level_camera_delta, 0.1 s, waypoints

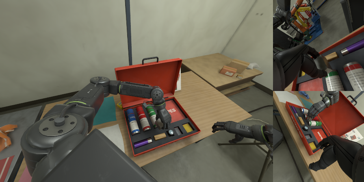R 430 485 157, 0 100 0, -70 0 71, 60, tips 13 3 105, 18 75 106, 3 76 105, -11 76 102, -23 77 91. L 143 530 240, 0 100 0, -52 0 85, 44, tips 12 -7 105, 18 -64 106, 4 -64 106, -10 -57 102, -23 -58 92. Base. Head 35 46. Camera 646, 0 72 70, 100 0 0

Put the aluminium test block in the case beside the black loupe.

R500500500500500499499t500500500i499500500m501500500r500500500l500500500 L598511494500524500486t503464491i499524493m500513496r500500500l500500500 B500500500 E497500
